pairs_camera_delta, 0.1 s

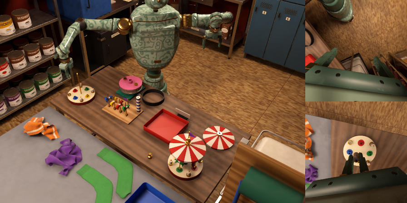R -599 -186 1990, 0 75 66, 24 -64 73, 17. L 428 -403 2020, -1 76 65, 98 -13 15, 110. Base. Camera 1352, 1 -76 -65

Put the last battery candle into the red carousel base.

R: position x=-17 y=+47 z=+15 rotation rx=-0.2 ry=-0.4 rz=+0.6 grip=-16 | L: position x=+0 y=+0 z=+0 | base forward=+0 left=+0 turn_left=+0.0
